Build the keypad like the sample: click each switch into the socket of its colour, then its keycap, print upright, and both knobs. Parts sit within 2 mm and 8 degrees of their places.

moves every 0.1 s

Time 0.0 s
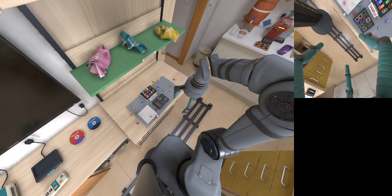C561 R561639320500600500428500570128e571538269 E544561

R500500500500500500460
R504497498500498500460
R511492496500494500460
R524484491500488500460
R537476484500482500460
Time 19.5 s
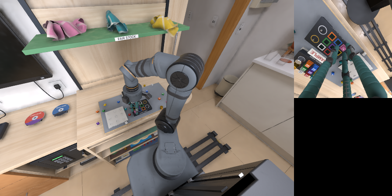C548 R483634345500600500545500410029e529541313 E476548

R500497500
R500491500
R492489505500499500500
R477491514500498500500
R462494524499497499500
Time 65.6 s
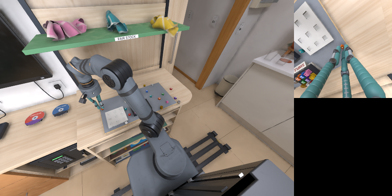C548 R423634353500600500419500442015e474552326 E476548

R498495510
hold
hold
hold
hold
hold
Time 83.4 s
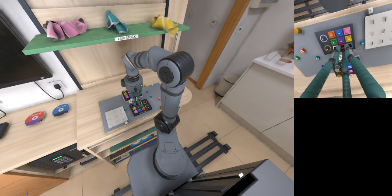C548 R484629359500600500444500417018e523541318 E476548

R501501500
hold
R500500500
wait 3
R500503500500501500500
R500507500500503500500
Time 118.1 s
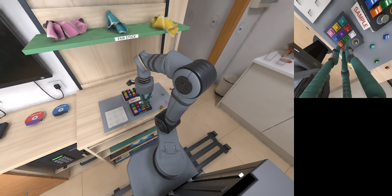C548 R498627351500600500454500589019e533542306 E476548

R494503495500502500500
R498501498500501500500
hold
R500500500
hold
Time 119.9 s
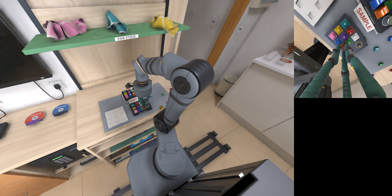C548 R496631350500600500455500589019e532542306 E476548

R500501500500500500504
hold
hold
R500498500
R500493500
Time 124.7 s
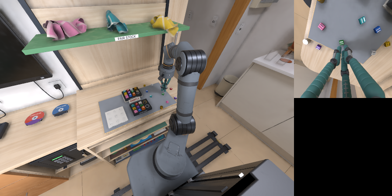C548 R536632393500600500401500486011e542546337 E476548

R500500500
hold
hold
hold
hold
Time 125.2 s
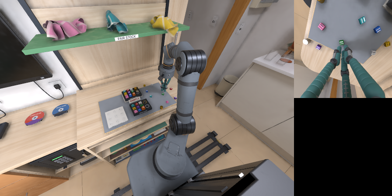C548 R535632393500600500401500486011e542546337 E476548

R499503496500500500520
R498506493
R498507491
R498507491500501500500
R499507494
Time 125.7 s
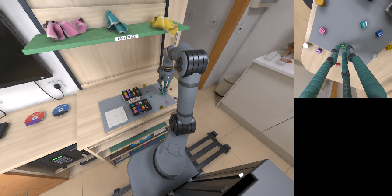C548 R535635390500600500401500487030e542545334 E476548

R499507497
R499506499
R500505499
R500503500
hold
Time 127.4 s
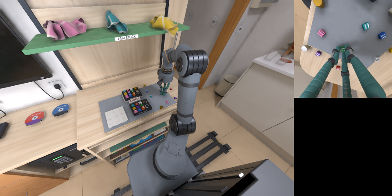C548 R534638389500600500401500487020e542546334 E476548

R500491500
R494486495500498500500
R483485486500494500500
R470485476500487500500
R460487468500480500500e494494477
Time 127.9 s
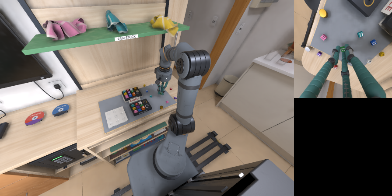C548 R527631383500600501403500477020e540543328 E476548

R455490464499475500500
R454492463499472501500
R454494464499471501500
R458496466499473500500
R464497471498477500500
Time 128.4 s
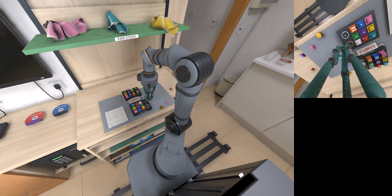C548 R505627366500600501423501436020e536541317 E476548

R471499477498481500500
R479501483499486501500
R487503489500491501500
R494502495500496501500
R497501499
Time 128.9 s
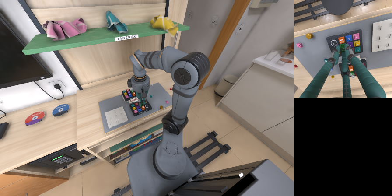C548 R493628356500600500443500418020e534541316 E476548

R499500500
hold
hold
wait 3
R501502500500499500500
R501504500500498500500
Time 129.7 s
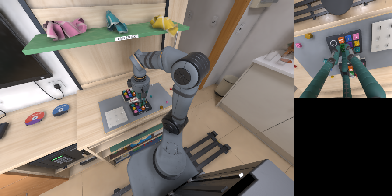C548 R493628356500600500444500417020e534541316 E476548

R501505500
R500505500
R500506500
R500506500
R500504500
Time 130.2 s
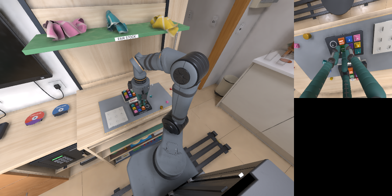C548 R493631356500600500445500417020e533541317 E476548

hold
hold
R500502500499500500510
R500502500499500500504
hold
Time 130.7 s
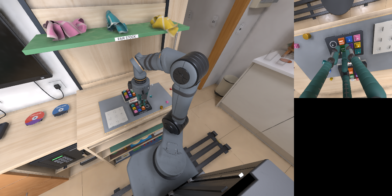C548 R493631356500600500445500417022e533541317 E476548

hold
R500498500
R500493500
R500492501
R500495501
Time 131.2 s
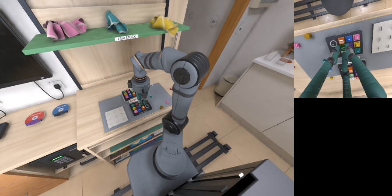C548 R493629356500600500445499417024e533541316 E476548

R499498502
hold
hold
hold
R500500500500500500485
hold
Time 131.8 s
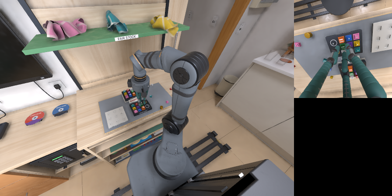C548 R493628357500600500445499417024e533541317 E476548

hold
hold
hold
hold
R500503500
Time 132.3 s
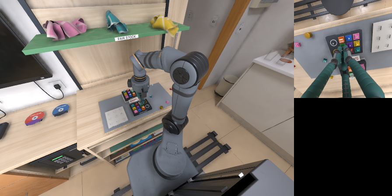C548 R493628357500600499445499417008e533541317 E476548

R500507500
R500509500
R500510500
R500512500
R500511500
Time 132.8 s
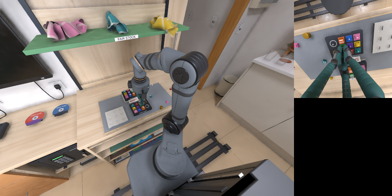C547 R493631357499600500445500417008e532541318 E476548

hold
hold
R500500500500499499503
R500490503
R503487518
R506492534500499500500
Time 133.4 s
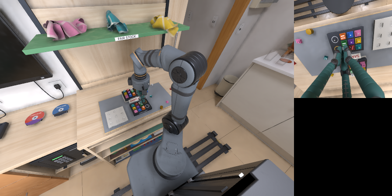C547 R493627360500600500446500416008e532541318 E476548

R507500551499497500500
R508505560500496500500
R509507559501496500500
R509508553501496500500
R507508544502496500500
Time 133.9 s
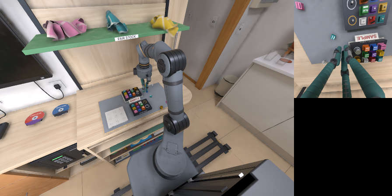C548 R498630391500600498452499412011e524547338 E476548

R505508535502497500500
R503506522
R501505512501499500500
R500502505
hold
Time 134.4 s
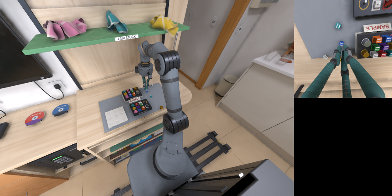C548 R500632400500600499454499411011e522552347 E476548

R500500500
hold
hold
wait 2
R501503498500500500520
R503506497
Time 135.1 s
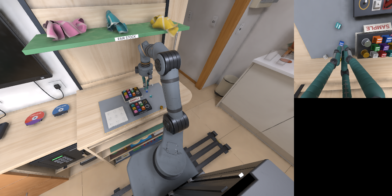C548 R500633399500600500454500411012e522551346 E476548

R504507496
R504507495
R502507496
R502507499
R501506500
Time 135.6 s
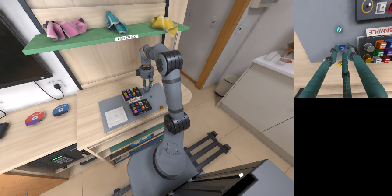C548 R502637398500600500454500411031e524551346 E476548

R500505500
hold
hold
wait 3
R500500500500500500483
hold
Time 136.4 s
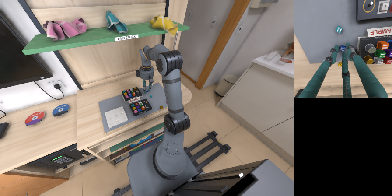C548 R502638398500600500454500411029e524551346 E476548

hold
hold
hold
hold
R500500500500500500493
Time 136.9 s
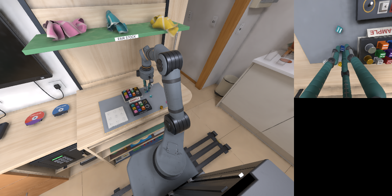C548 R502638398500600500454500411020e524551346 E476548

hold
R500497500
R500491500
R499487497500504500500
R498485493500509500500
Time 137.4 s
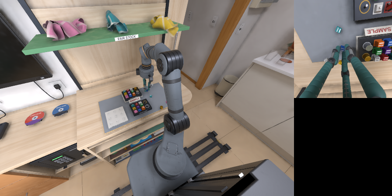C548 R501634397500600500450500413020e524550345 E476548

R497485486500519500500
R496487478500532500500
R494489473500540500500e505491479
R493491471499544500500
R494494471499546500500
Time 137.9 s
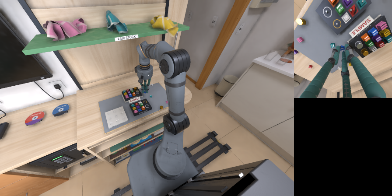C548 R498628384500600501407500463020e526545334 E476548

R493495471499547500500
R493496470499547500500
R493497470499547501500
R493498471499547501500
R494498471499547500500
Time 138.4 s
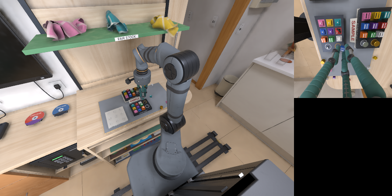C548 R495626368499600501413499549020e528542322 E476548

R493499471499547500500
R493499470499547500500
R494500471499545500500
R494501473499542500500
R495502478499537500500e502501488
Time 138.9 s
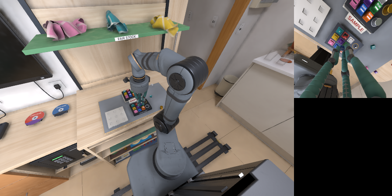C548 R491626352499600501478499597020e529541310 E476548

R496503483499530499500e502501492
R497503488499521500500
R498503492499513500500
R499502496500507500500
R500502499500503500500
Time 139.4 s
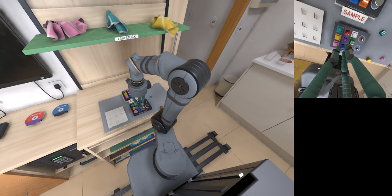C548 R490628347500600500507500600020e530542306 E476548

hold
hold
hold
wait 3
R500501500500499500500
R500503500500498500500
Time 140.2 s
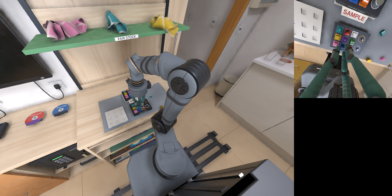C548 R490628348500600500506500600020e530542306 E476548

R500504500500498500500
R500505500
R500506500
R500506500
hold
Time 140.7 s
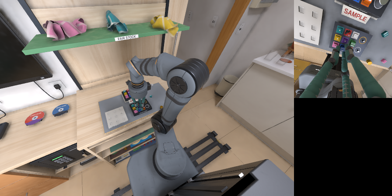C548 R490631348500600500505500600020e529542307 E476548

R500501500
hold
hold
R500501500500500500510
R500501500500500500504
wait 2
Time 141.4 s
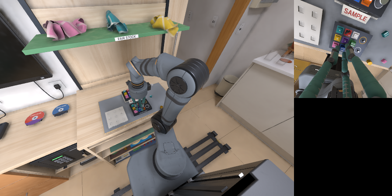C548 R490631348500600500505500600024e529542307 E476548

R500497500
R500493500
R499492500
R498495500
hold
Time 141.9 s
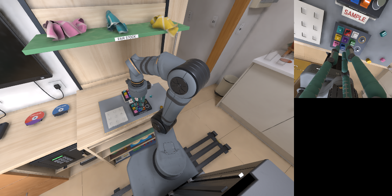C548 R490629348500600500505500600024e529542306 E476548

hold
hold
R500500500500500500485
hold
hold
hold
